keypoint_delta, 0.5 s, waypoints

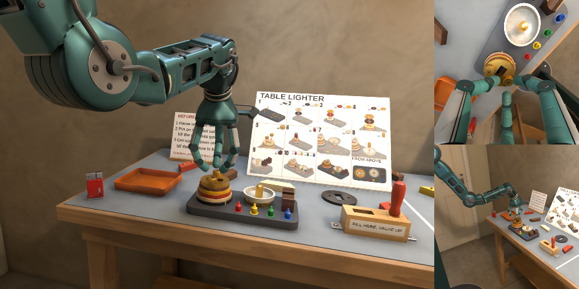R 3 188 582, -1 100 -6, -14 -6 -99, 28, tips 0 -23 152, 19 11 152, -19 11 152. Base. Camera 300, 1 24 97, 100 -4 0

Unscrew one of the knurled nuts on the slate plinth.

R500499498501500504500499495t500500500i500500500m500500500 B493500507
